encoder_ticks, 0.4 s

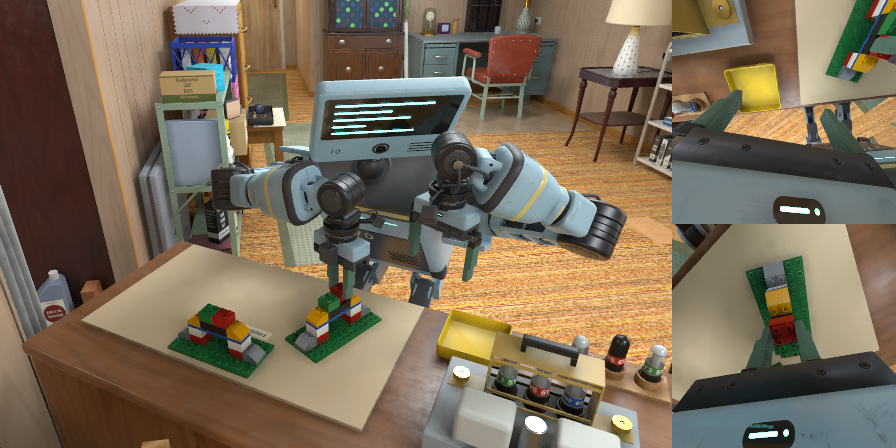R joints 146 1 -81 83 -75 101 -76, 486 64 109, 0 0 -100, 34 94 0, 30. L joints 156 51 -76 109 119 -115 47, 444 250 200, 0 -1 -100, -34 -94 1, 110. Torso joints 185. Base. Camera 1234 415 682, -80 -39 -46, -44 90 0
3710,2064,1129,2990,1192,3199,1185,30,3822,2624,1188,3283,3407,738,2585,110,185,0,0,2048

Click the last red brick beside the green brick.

3702,2069,1124,2996,1185,3194,1184,0,3822,2623,1188,3283,3407,738,2585,110,185,0,0,2048
